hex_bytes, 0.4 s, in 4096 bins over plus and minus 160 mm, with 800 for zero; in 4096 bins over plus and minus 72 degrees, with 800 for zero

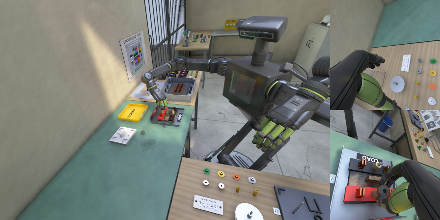R -71 605 897, -2 100 -1, 74 1 -67, 22, tips 15 29 124, 24 65 125, 6 67 126, -10 43 56, -22 42 51. L 297 365 342, 0 100 0, 93 0 36, 96, tips 15 12 123, 21 -106 124, 4 -106 125, -13 -107 122, -28 -104 102. Base. Camera 1537, -5 58 81, 100 8 0

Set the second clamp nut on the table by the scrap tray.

7E48047F68007F230DED9800800800800800800800800800800800800800800800800800800800800800000800800800800800800800800800800800800800800800800800800
